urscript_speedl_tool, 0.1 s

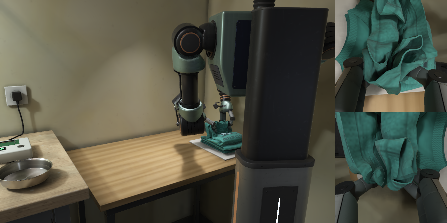R 328 429 1374, 3 91 -42, -48 39 79, 1, tips 0 -16 144, 12 3 144, -12 2 144. L 238 429 1322, 72 69 9, 47 -39 -79, 1, tips 0 15 144, 12 -3 144, -12 -3 144. Base. Camera 520, 0 24 97, 100 -1 0

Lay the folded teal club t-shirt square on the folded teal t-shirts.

speedl(in_tool([-0.001, -0.013, 0.013, 0.04, -0.02, 0.02]), a=5) # right
rq_move(255) # right
set_thumb([0.000, 0.000, 0.000]) # right
set_index([0.000, 0.000, 0.000]) # right
set_middle([0.000, 0.000, 0.000]) # right
speedl(in_tool([-0.003, 0.010, 0.003, -0.07, 0.03, -0.06]), a=5) # left
rq_move(255) # left
set_thumb([0.000, 0.000, 0.000]) # left
set_index([0.000, 0.000, 0.000]) # left
set_middle([0.000, 0.000, 0.000]) # left
set_base([0.000, 0.000, 0.00])
